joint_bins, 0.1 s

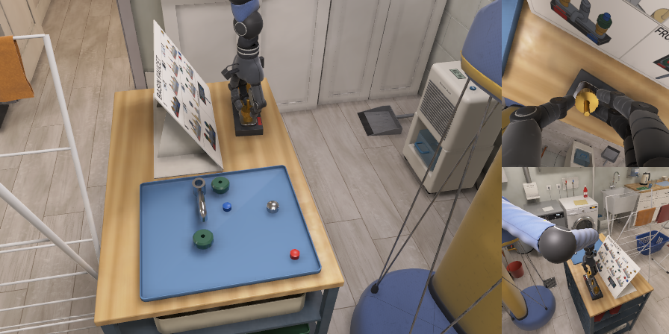R joints 94 75 -125 116 -62 -12 -156, 531 -526 82, 0 -1 -100, 24 -97 0, 35, tips 0 -29 176, 15 28 178, -15 28 178. Torso joints 912. Camera 881 475 837, -24 -68 -69, -94 34 0

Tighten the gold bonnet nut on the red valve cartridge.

125 128 131 127 127 128 159 29 128 125 129 128 130 129 128 130 129 128
